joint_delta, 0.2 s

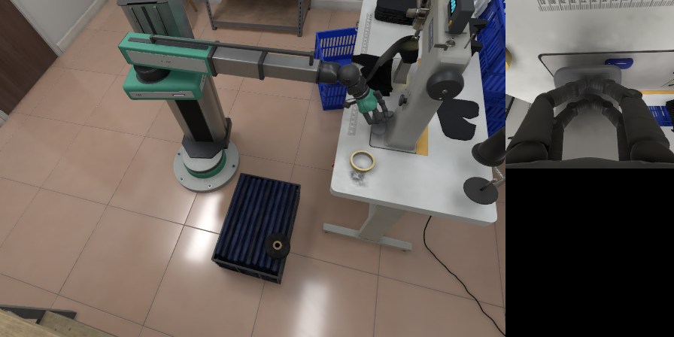R joints -79 172 177 0 -51 -91, 246 963 826, 13 61 -78, -98 19 -1, 1, tips 18 -9 144, 18 8 144, -18 8 145, -18 -9 145. Torso joints 688. Camera 995 647 1745, -48 -15 -86, -10 99 -12

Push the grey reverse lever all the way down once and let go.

R500502502501491500516t501490504i500507503m500506502r500494502 T501
